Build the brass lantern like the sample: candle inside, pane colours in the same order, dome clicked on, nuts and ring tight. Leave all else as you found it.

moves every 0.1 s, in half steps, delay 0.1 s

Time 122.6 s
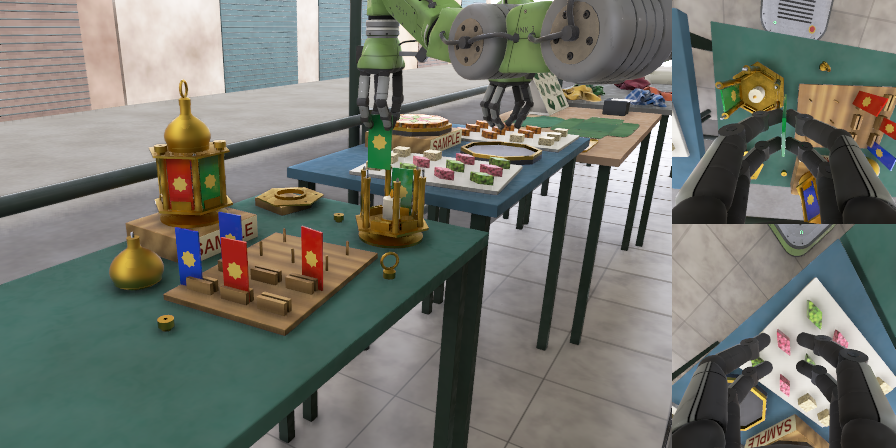C519 R601553589500600500405500469028t519478646i518522646m482522646r482478646e621511518 L520541512500600499454499411000t519507646i518493646m482493646r482507646e553503448

L500518496
L500510496
hold
hold
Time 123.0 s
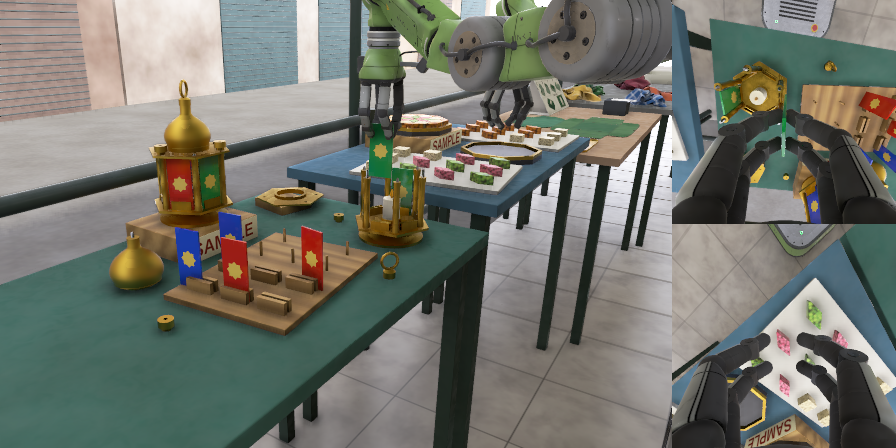C519 R601553589500600500405500469028t519478646i518522646m482522646r482478646e621511518 L521545513500600500454500411000t519507646i518493646m482493646r482507646e554507448

hold
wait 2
L500498494
hold
hold
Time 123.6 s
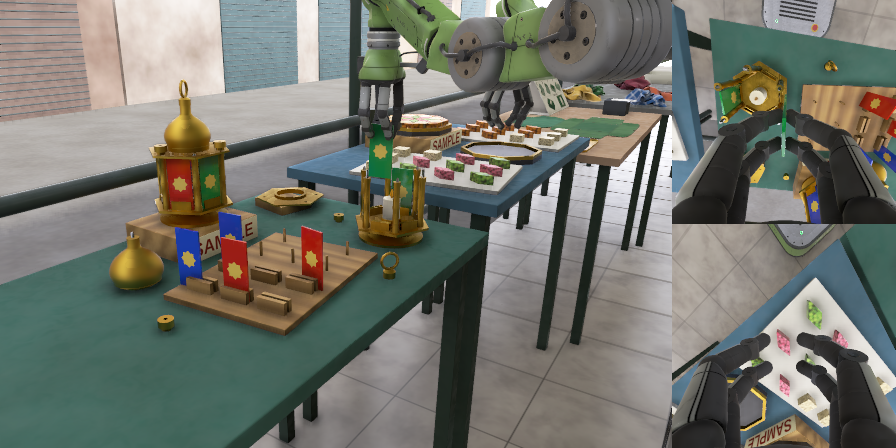C519 R601553589500600500405500469028t519478646i518522646m482522646r482478646e621511518 L521545513500600500454500411000t519507646i518493646m482493646r482507646e554507447

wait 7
L500502500500498500500
L502506502500496500500
L502514500e500506502
L502522498e502508498
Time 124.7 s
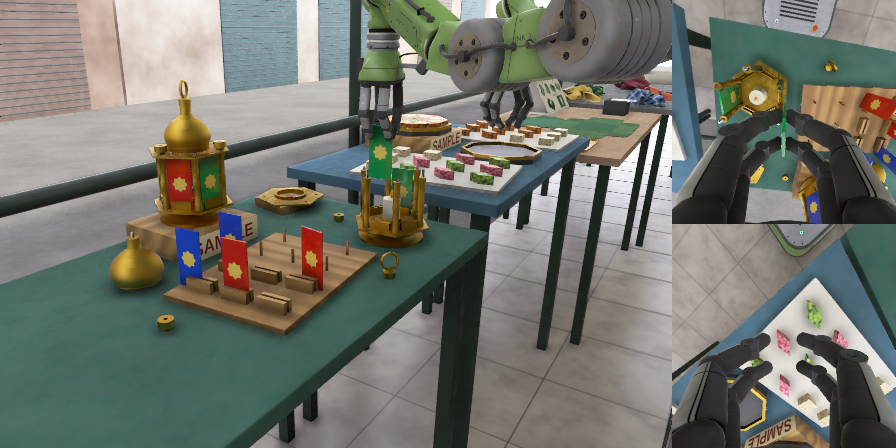C519 R601553589500600500405500469028t519478646i518522646m482522646r482478646e621511518 L521545513500600500455500411000t519507646i518493646m482493646r482507646e554507448

L504536502e502516498
L506548508
L506556508
L504554506
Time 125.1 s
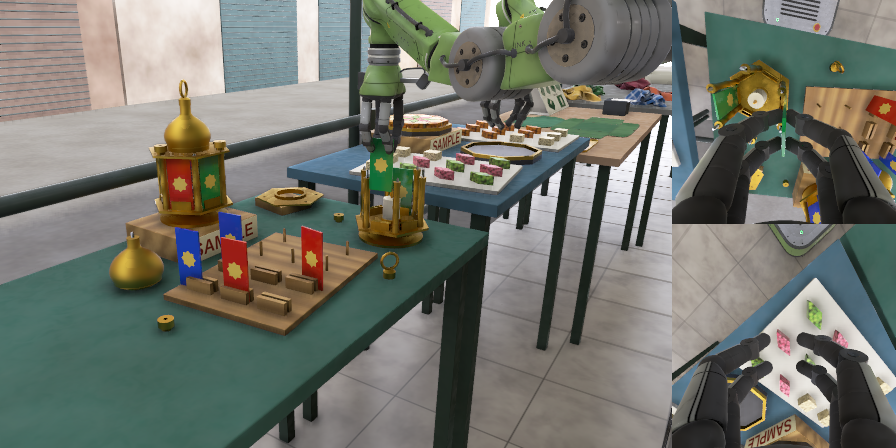C519 R601553589500600500405500469028t519478646i518522646m482522646r482478646e621511518 L521553514500600499455499411000t519507646i518493646m482493646r482507646e554511448

L504548500
L502536498
L502526496
L502516496
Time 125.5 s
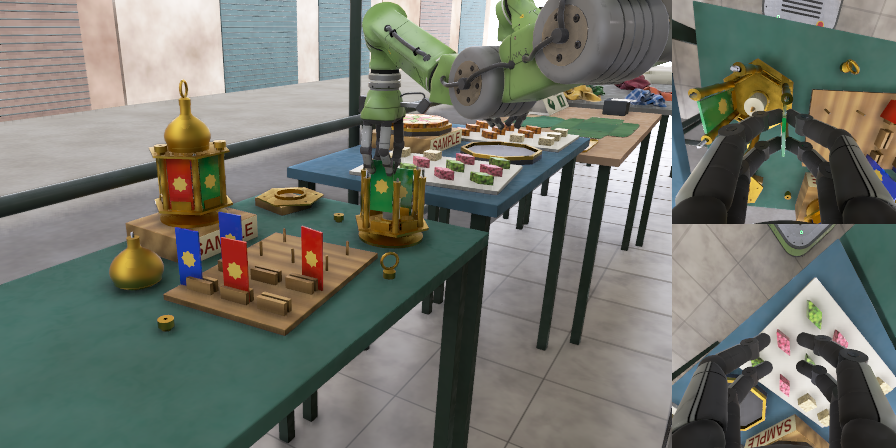C519 R601553589500600500405500469028t519478646i518522646m482522646r482478646e621511518 L522564516500600499455499411000t519507646i518493646m482493646r482507646e555516447

L500508496
L500502498
hold
hold
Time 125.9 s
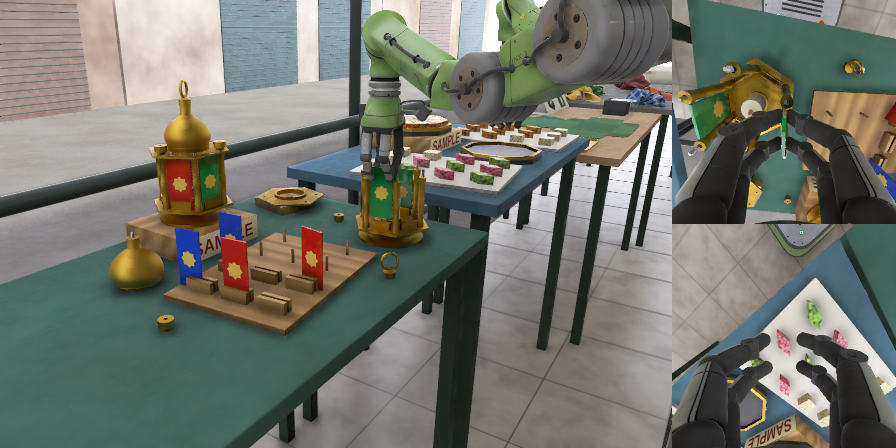C519 R601553589500600500405500469028t519478646i518522646m482522646r482478646e621511518 L522566516500600500455500411000t519507646i518493646m482493646r482507646e555518447

hold
L500500496
L500502496
L502506496
L502508496
L502510498t500481489i500530480
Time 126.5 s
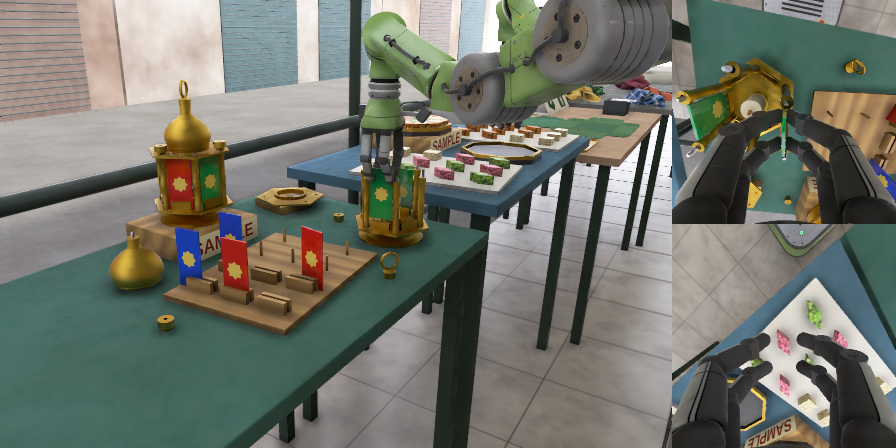C519 R601553589500600500405500469028t519478646i518522646m482522646r482478646e621511518 L522567515500600500455500411000t519507646i518493646m482493646r482507646e555518447

L500510498
L500510498
L500510496
L500510496
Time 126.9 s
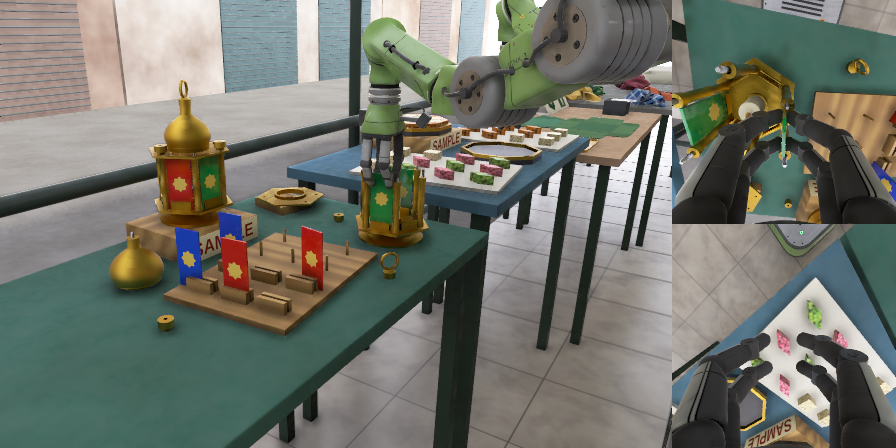C519 R601553589500600500405500469028t519478646i518522646m482522646r482478646e621511518 L522569516500600500455500411000t519507646i518494646m482493646r482507646e555519447

L500510498
L500510498
L502508496
hold
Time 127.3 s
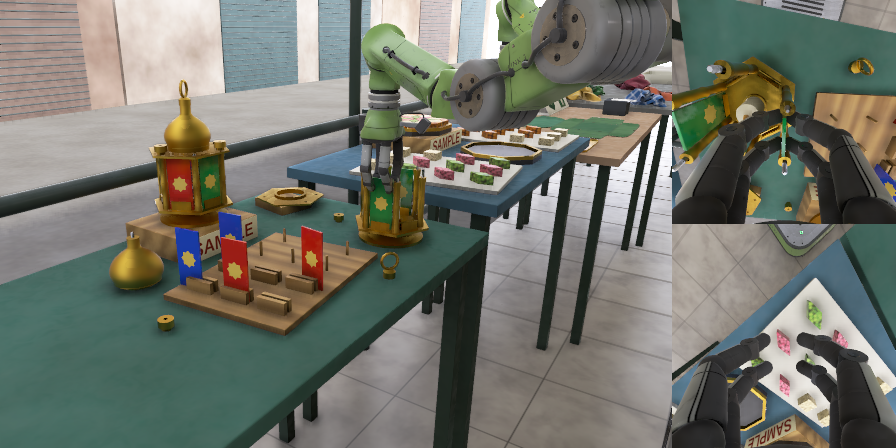C519 R601553589500600500405500469028t519478646i518522646m482522646r482478646e621511518 L522572516500600500455500411000t519507646i518494646m482493646r482507646e555520446

hold
L500498498
hold
Lt500490495i500516492m500516492r500484492
L500500498t500501500i500501500m500501500r500499500
Li500499500m500499500r500501500
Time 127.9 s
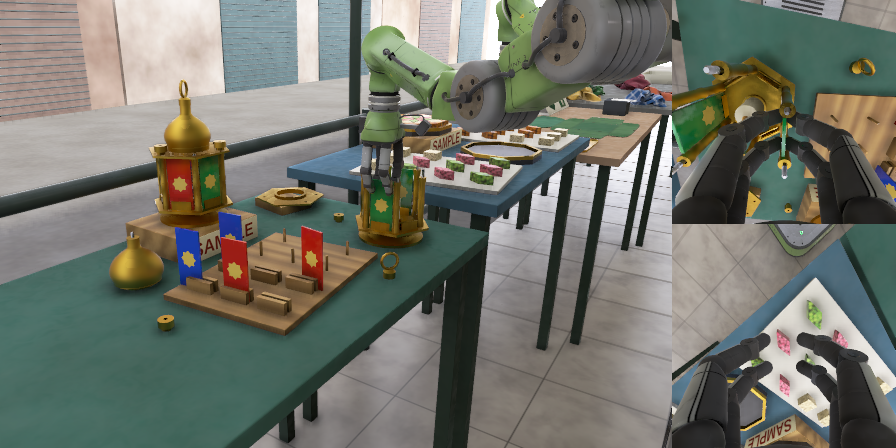C519 R601553589500600500405500469028t519478646i518522646m482522646r482478646e621511518 L522572516500600500455500411000t519507646i518493646m482493646r482507646e555520446

Lt500501500i500499500m500499500r500501500
L500498496t500501499i500498499m500499499r500501499
Lt500502500i500498500m500498500r500502500
L500496498t500509500i500490500m500490500r500510500
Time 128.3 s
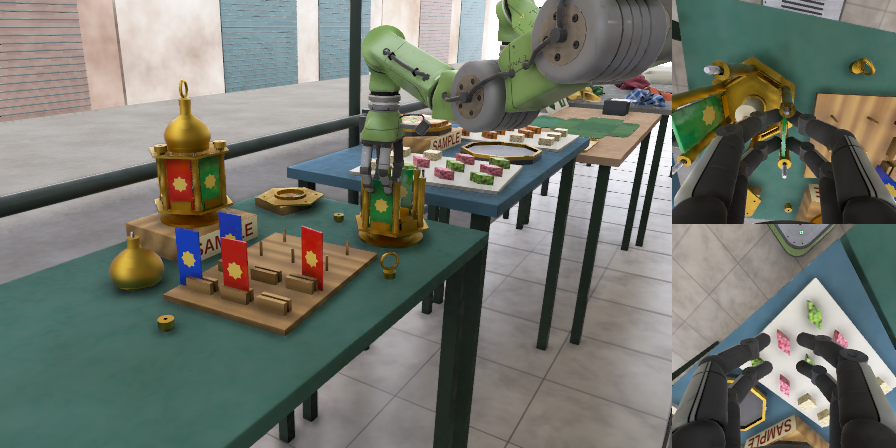C519 R601553589500600500405500469028t519478646i518522646m482522646r482478646e621511518 L522572515500600500455500411003t519510646i518491646m482491646r482509646e555520446

L502492498t500510501i500489500m500489500r500511500
L502478498i500491500m500491500r500509500
L500458496m500496500r500504500
L496438490500502500500
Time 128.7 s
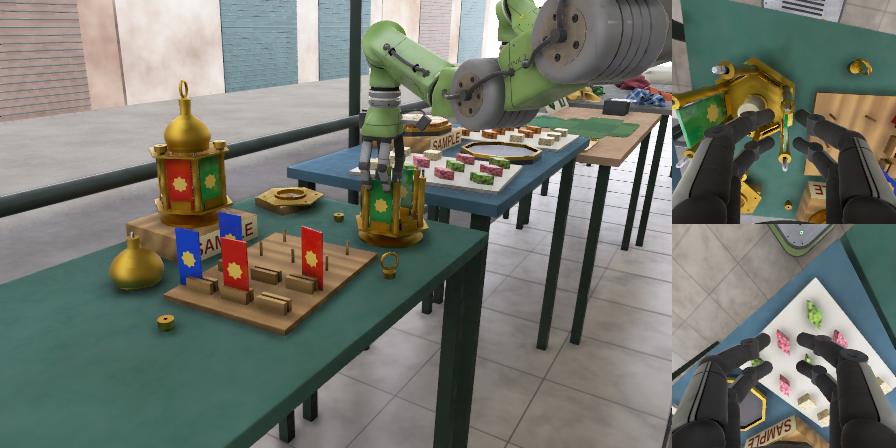C519 R601553589500600500405500469028t519478646i518522646m482522646r482478646e621511518 L522569516500600500455500411022t519520646i518481646m482481647r482519646e555520446

L490424480500504500500
L476436458500508500500
L460470428500512498500
L448496406500514498500
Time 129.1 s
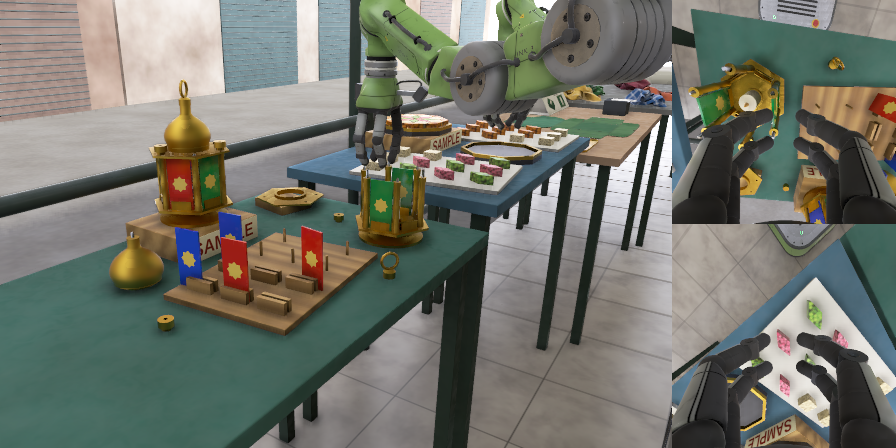C519 R601553589500600500405500469028t519478646i518522646m482522646r482478646e621511518 L519556510500600500451500413024t519520647i518480647m482480647r482520646e554514445

L442508400500514500500
L442510400498514500500
L444512400498514500500
L446512402498514500500
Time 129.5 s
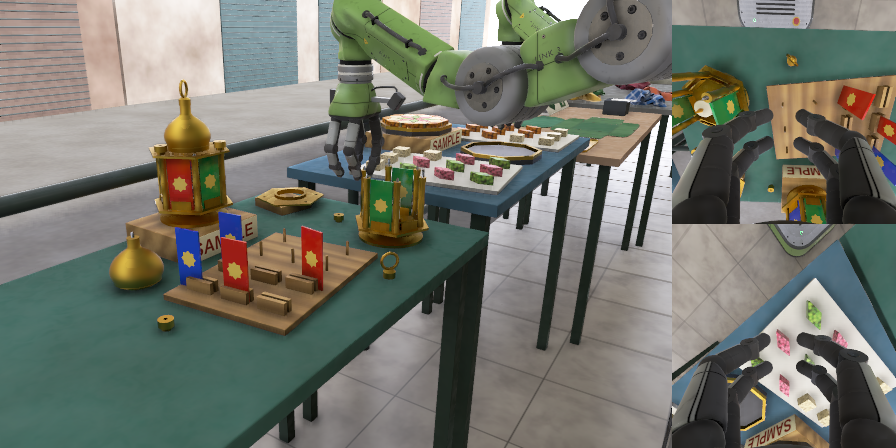C519 R601552589500600500405500469028t519478646i518522646m482522646r482478646e621511518 L507557489501600501443501418024t519520647i518480647m482480647r482520646e554515433

L446512404498514502500e502498460
L448512410500512502500e500496468
L454512420500512500500e498498474
L464518434498510500500e498504482
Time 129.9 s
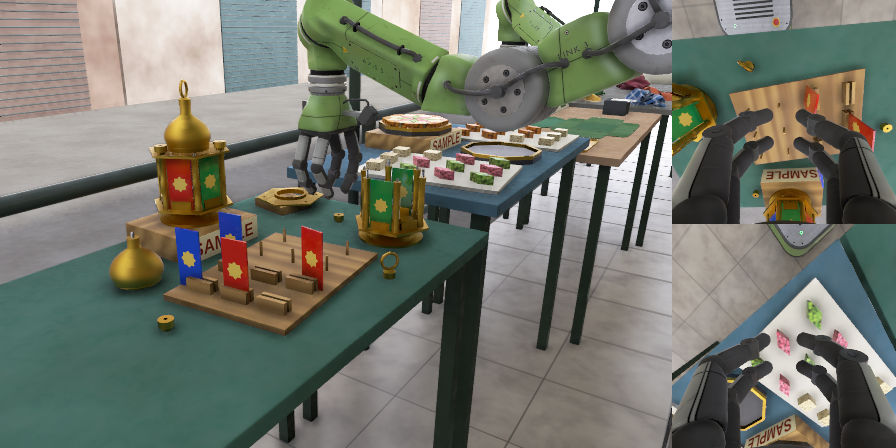C519 R601553589500600500405500469028t519478646i518522646m482522646r482478646e621511518 L496560470501600501435501424024t519520647i518480647m482480647r482520646e555515424

L474528452498506502500e500510488
L484534470
L492530486
L498522494
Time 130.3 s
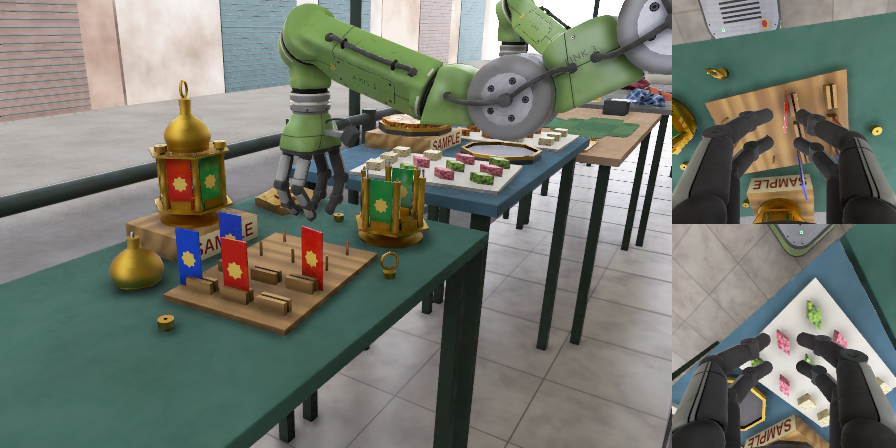C519 R601553589500600500405500469028t519478646i518522646m482522646r482478646e621511518 L490566461501600500432500427024t519520647i518480647m482480647r482520646e555517421

L502514496
L502506498
L502502498500502500500
hold
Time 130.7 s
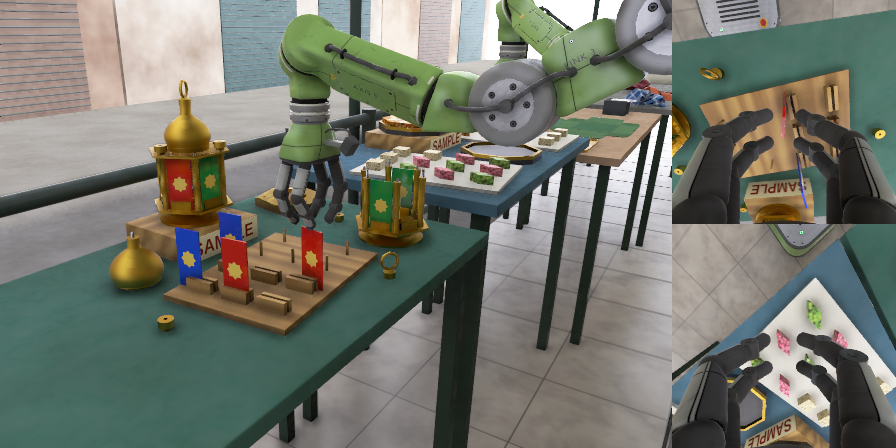C519 R601553589500600500405500469028t519478646i518522646m482522646r482478646e621511518 L490569461500600500432500427024t519520647i518480647m482480647r482520646e555519420

hold
hold
hold
hold
L502500500
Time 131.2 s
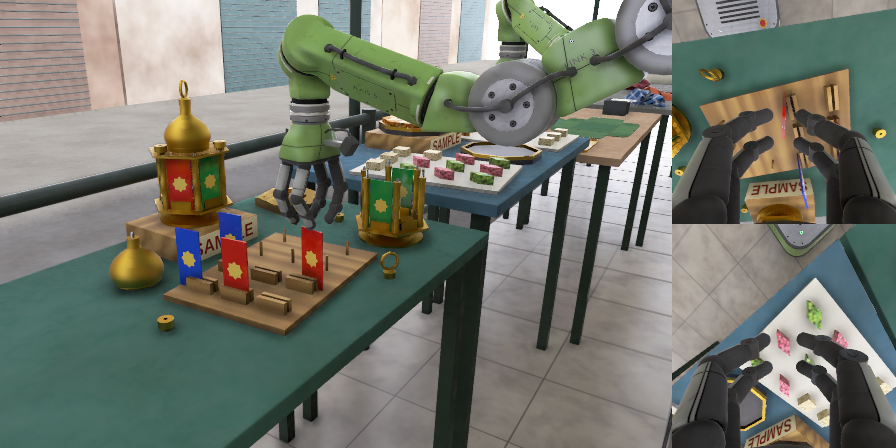C519 R601553589500600500405500469028t519478646i518522646m482522646r482478646e621511518 L490569461500600500431500427024t519520647i518480647m482480647r482520646e555519420

hold
hold
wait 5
L500516498t500495500i500505500m500505500r500495500e498518500
L498534498e500524500
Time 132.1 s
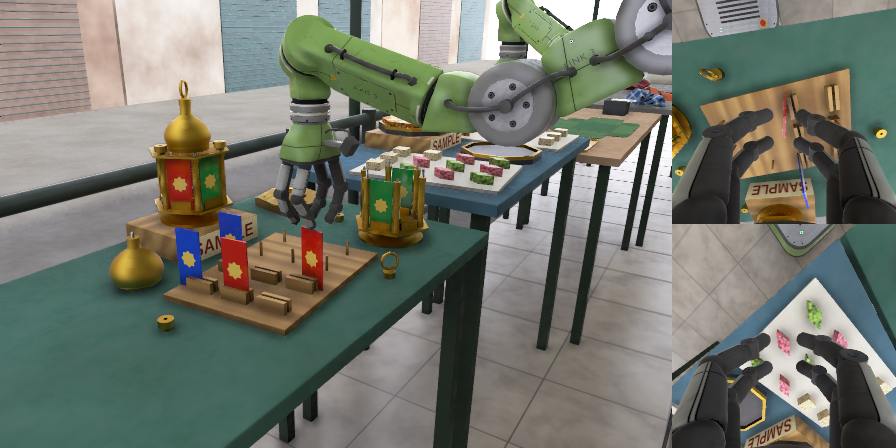C519 R601553589500600500405500469028t519478646i518522646m482522646r482478646e621511518 L490569461500600500431500427024t519520647i518480647m482480647r482520646e555519420

L498538498500502500500t500498499i500503499m500503499r500497499
L500528498t500491497i500513495m500514495r500487495
L502520498t500496499i500505499m500505499r500495499
L502512498t500490497i500513495m500513495r500487495
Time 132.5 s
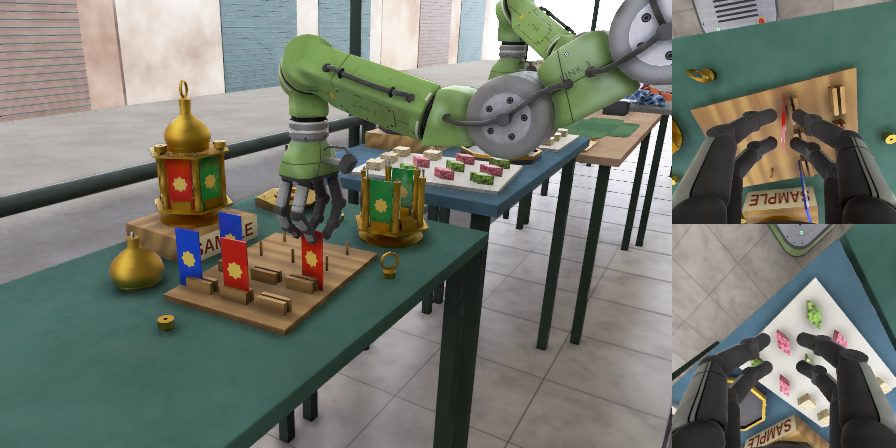C519 R601553589500600500405500469028t519478646i518522646m482522646r482478646e621512518 L490576461501600500431500428013t519515646i518486645m482486645r482514645e555523420

Lt500504502i500495503m500493503r500506503
Li500494503m500492503r500508503
Lt500507502i500492503m500490503r500509503
Lt500503501i500496501m500496501r500504501
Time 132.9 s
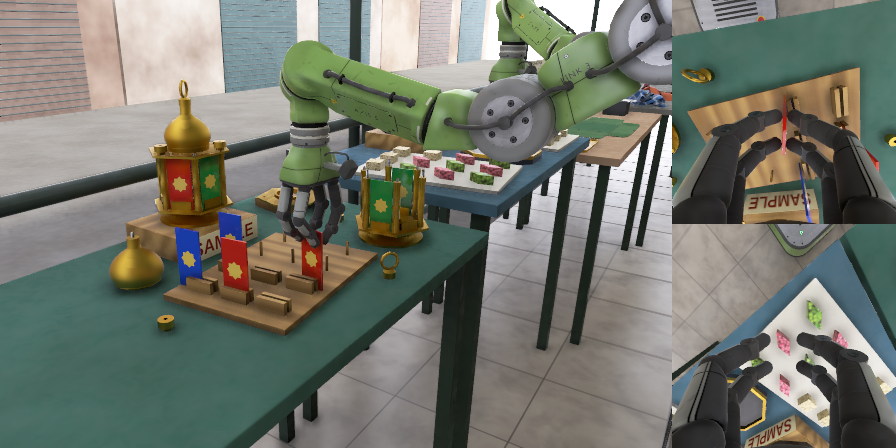C519 R601553589500600500405500469028t519478646i518522646m482522646r482478646e621512518 L490578461500600500431500428008t519513646i518488646m482488646r482512646e555524420

L500500498t500501500m500499500r500500501
Lt500497500i500503500m500504500r500497500
Lt500495500i500505500m500506500r500494500
Lt500495500i500505500r500493499
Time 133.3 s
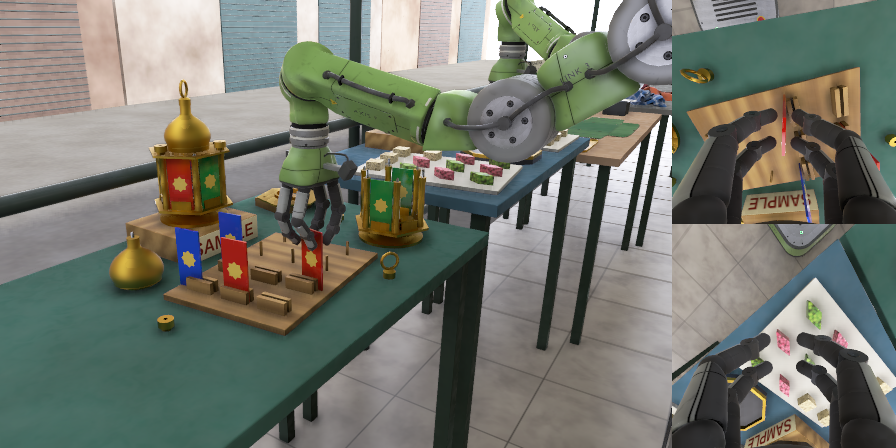C519 R601553589500600500405500469028t519478646i518522646m482522646r482478646e621512518 L490578461500600500431500428014t519515647i518485647m482484647r482516647e555524420

Lt500495500i500506500m500506500r500494500
Lt500495500i500506500m500506500r500494500
Lt500495500i500506500m500506500r500495500
Lt500499499i500502499m500502499r500498499
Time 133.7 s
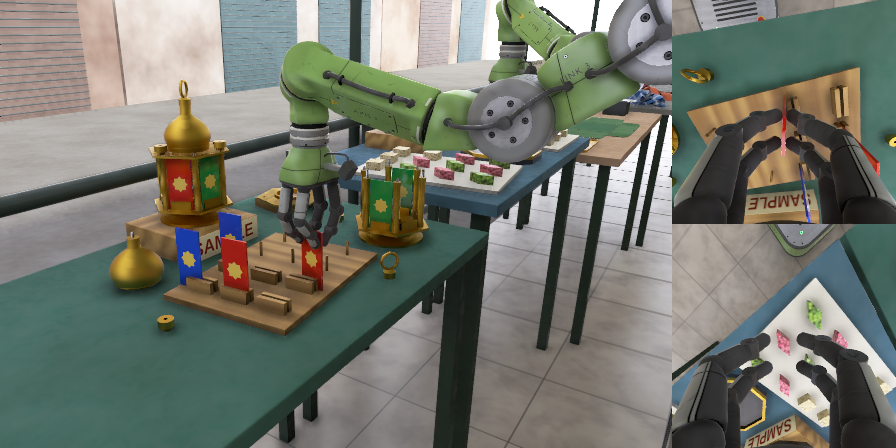C519 R601553589500600500405500469028t519478646i518522646m482522646r482478646e621512518 L490578461500600500431500428002t519509647i518491647m482491647r482509647e555524420

Lt500491495i500514493m500514493r500486493
Lt500483490i500525485m500525485r500475485
Lt500478487i500531480m500531480r500469480
Lt500479488
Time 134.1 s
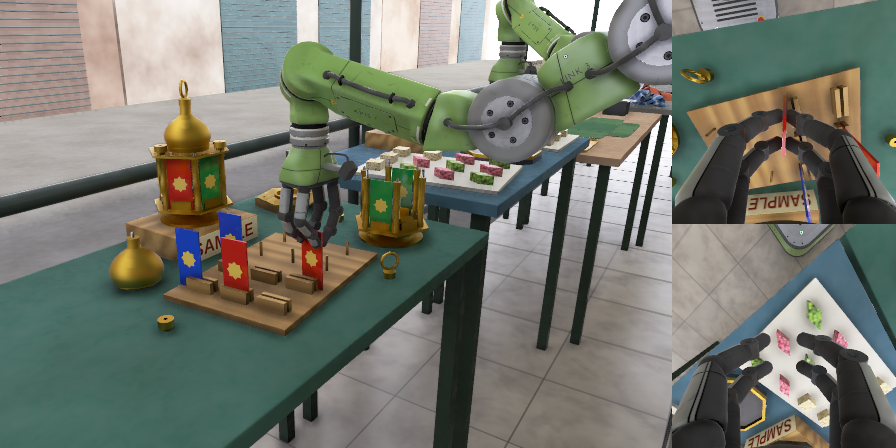C519 R601553589500600500405500469028t519478646i518522646m482522646r482478646e621512518 L490578461500600500431500428000t519507646i518493646m482493646r482507646e555524420

hold
Lt500480489
L502496498
L502478498
L500456498
L500432498
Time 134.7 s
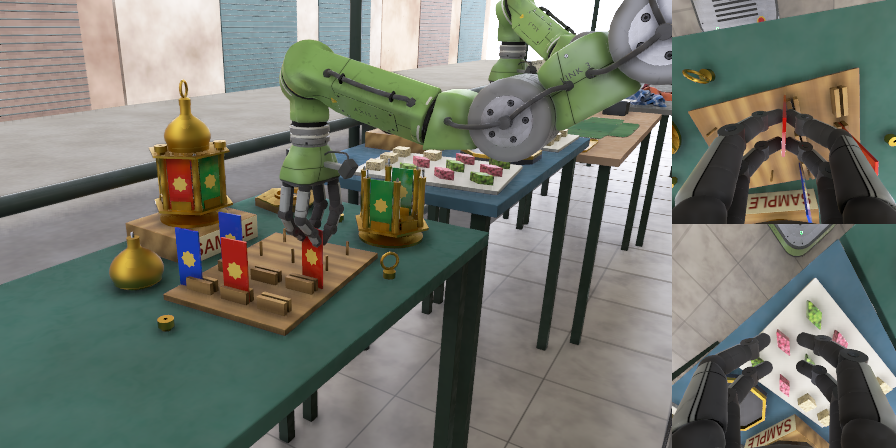C519 R601553589500600500405500469028t519478646i518522646m482522646r482478646e621512518 L490576461500600500431500428000t519507646i518493646m482493646r482507646e555523420

L500414498
L502400498500506500500
L504394504500516500500
L512408532500526500500
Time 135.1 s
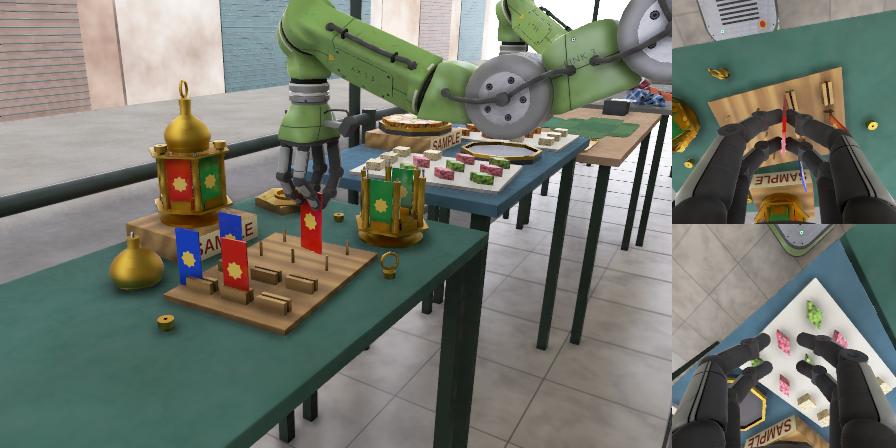C519 R601553589500600500405500469028t519478646i518522646m482522646r482478646e621512518 L490559461500600500430500429000t519507646i518493646m482493646r482507646e554516421

L522430562500532500500
L530456586500534498500
L534474598500534498500
L536480604500534500500
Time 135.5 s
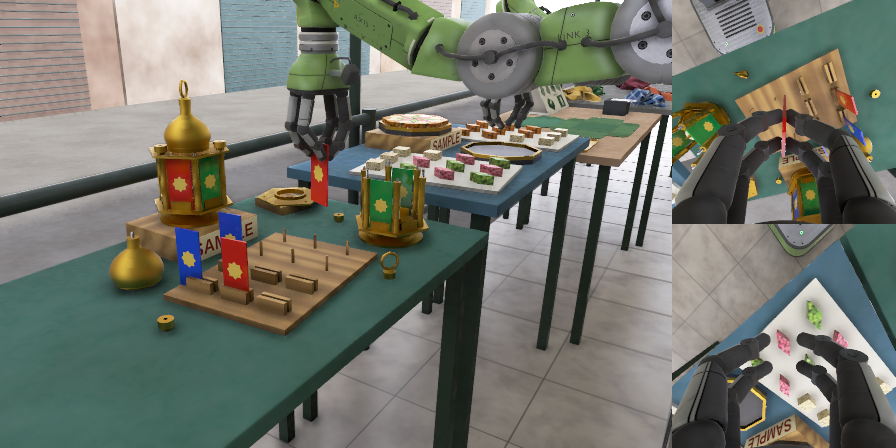C519 R601552589500600500405500469028t519478646i518522646m482522646r482478646e621512518 L494544473500600500416500446000t519507646i518493646m482493646r482507646e551505427

L538482604502534500500
L538482604502534500500
L536484602502534500500
L534486600502534500500e492478566
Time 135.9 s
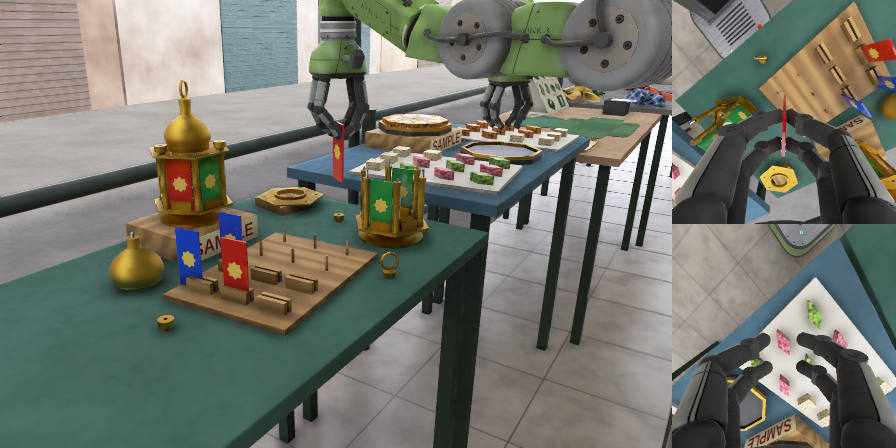C519 R601553589500600500405500469028t519478646i518522646m482522646r482478646e621512518 L502540495500600499405500468000t519507646i518493646m482493646r482507646e548501439

L534490598502532500500e494476566
L532494590502526500500
L528500578504518500500
L520510558504510500500
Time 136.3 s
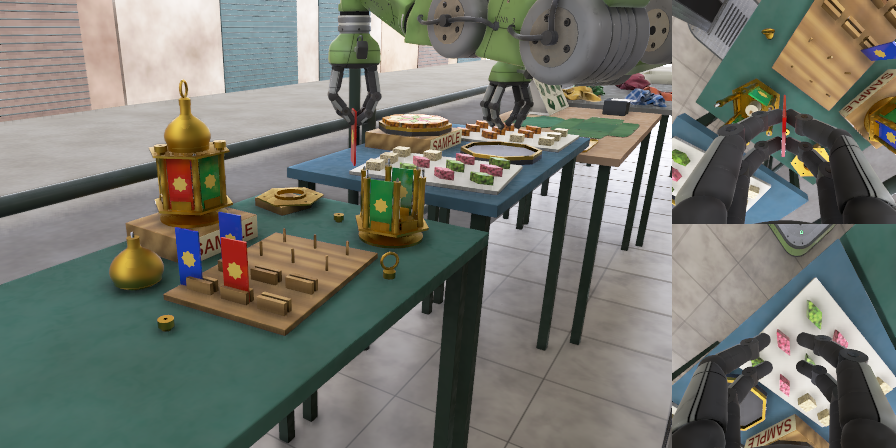C519 R601553589500600500405500469028t519478646i518522646m482522646r482478646e621512518 L509538517500600499400500491000t519507646i518493646m482493646r482507646e547496453

L514520538
L506524518
L502524504
L500518496
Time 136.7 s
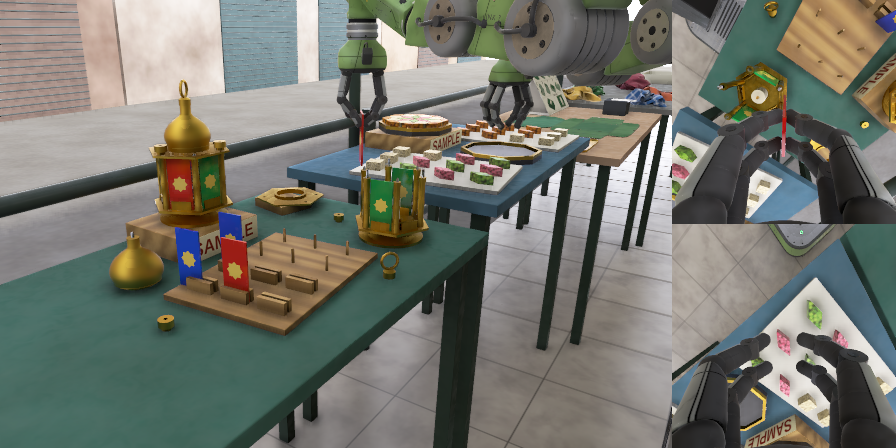C519 R601553589500600500405500469028t519478646i518522646m482522646r482478646e621512518 L512542527500600499400500495000t519507646i518493646m482493646r482507646e546497460

L500512496
hold
hold
hold
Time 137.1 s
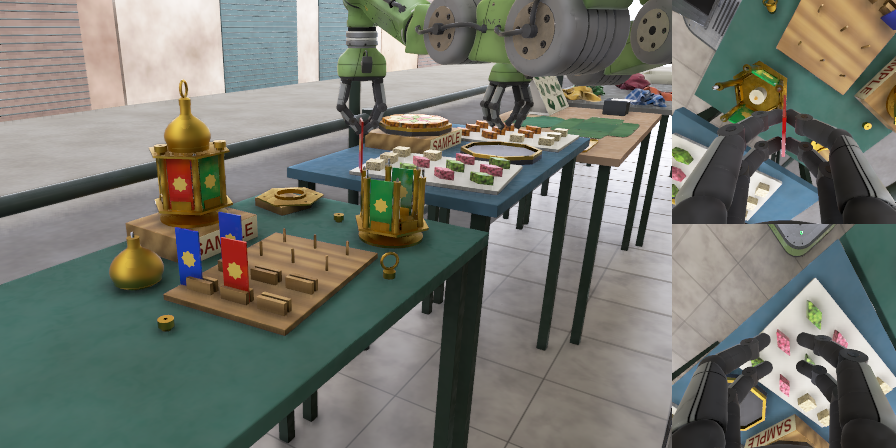C519 R601553589500600500405500469028t519478646i518522646m482522646r482478646e621512518 L512545527500600500400500495000t519507646i518493646m482493646r482507646e546499459

hold
hold
L500498494
hold
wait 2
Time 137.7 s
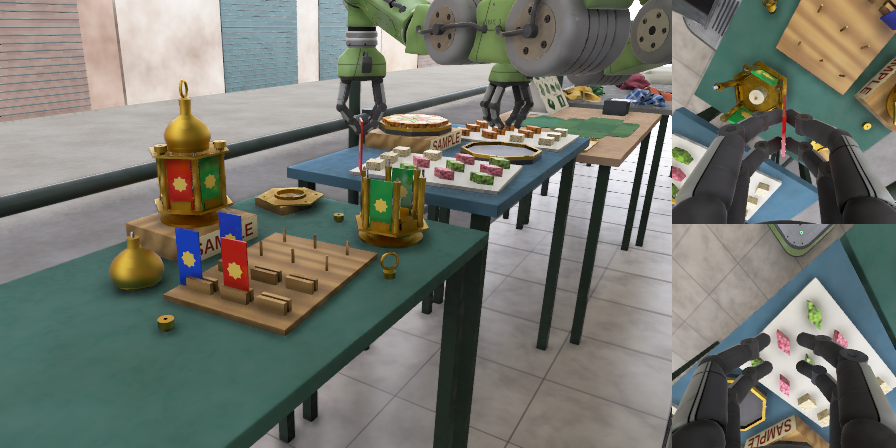C519 R601553589500600500405500469028t519478646i518522646m482522646r482478646e621512518 L512545526500600500400500495000t519507646i518493646m482493646r482507646e547499459

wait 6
L502512496
L504526494500502500500
L510542494
L514550498
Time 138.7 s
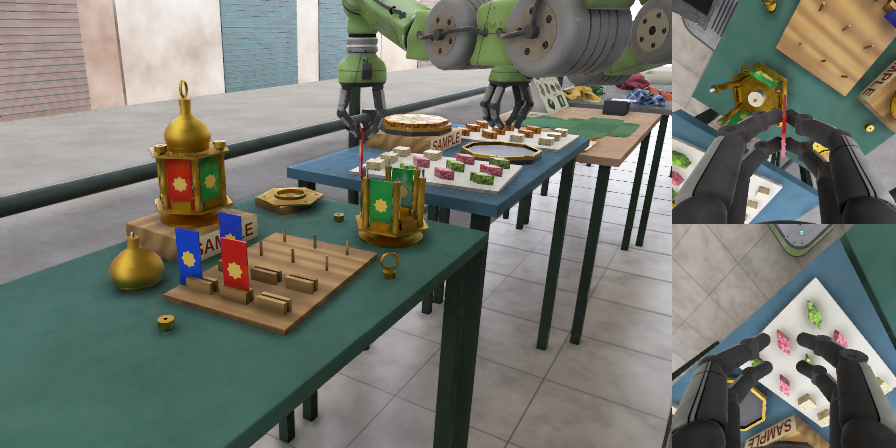C519 R601553589500600500405500469028t519478646i518522646m482522646r482478646e621512518 L512548526500600500400500496000t519507646i518493646m482493646r482507646e547501459

L514556498
L510554498
L506548496
L502538496
